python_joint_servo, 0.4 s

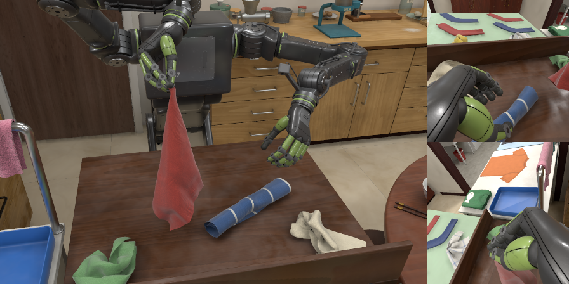R joints 134 22 -102 102 -99 103 -3, 518 -103 1174, 76 20 -62, 9 -98 -20, 0, tips 15 44 124, 22 50 126, 4 49 125, -13 47 122, -27 49 110. L joints 76 65 -74 118 74 -43 71, 489 143 954, 0 -67 -74, -100 0 -1, 44, tips 15 -17 124, 21 -76 125, 4 -76 125, -13 -77 122, -28 -79 109. Torso joints 333. Base. Camera 1238 -160 1496, -82 18 -54, 20 98 1
right.servo_j([2.345, 0.378, -1.777, 1.776, -1.736, 1.799, -0.052])
right.gripper.move(0.000)
right.move_thumb(0.015, 0.044, 0.124)
right.move_index(0.022, 0.050, 0.126)
right.move_middle(0.004, 0.049, 0.125)
right.move_ring(-0.013, 0.047, 0.122)
right.move_little(-0.027, 0.049, 0.110)
left.servo_j([1.333, 1.143, -1.290, 2.062, 1.300, -0.750, 1.233])
left.gripper.move(0.044)
left.move_thumb(0.015, -0.017, 0.124)
left.move_index(0.021, -0.076, 0.125)
left.move_middle(0.004, -0.076, 0.125)
left.move_ring(-0.013, -0.077, 0.122)
left.move_little(-0.028, -0.079, 0.109)
torso.move(0.333)
base.move(0.000, 0.000, 0.000)

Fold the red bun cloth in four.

right.move_thumb(0.016, 0.053, 0.121)
right.move_index(0.021, 0.042, 0.123)
right.move_middle(0.004, 0.047, 0.124)
right.move_ring(-0.013, 0.048, 0.122)
right.move_little(-0.027, 0.050, 0.110)
left.move_index(0.021, -0.075, 0.125)
